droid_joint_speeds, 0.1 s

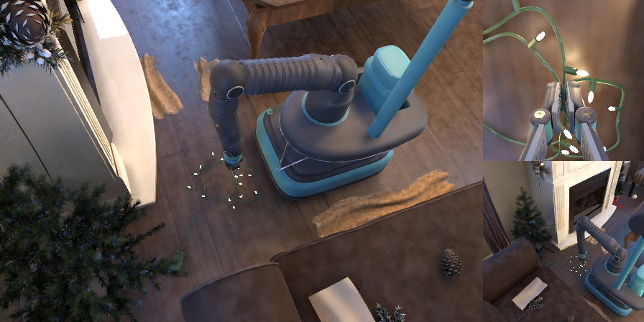R joints -3 64 126 -126 12 39, 413 -17 75, -5 -17 -99, -100 -2 5, 6. Torso joints 84. Camera 694 669 1532, -20 -42 -89, -94 34 5

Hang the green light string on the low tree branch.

[-0.03, -0.28, 0.04, 1.69, -0.12, -1.73, 1.00, 0.000]
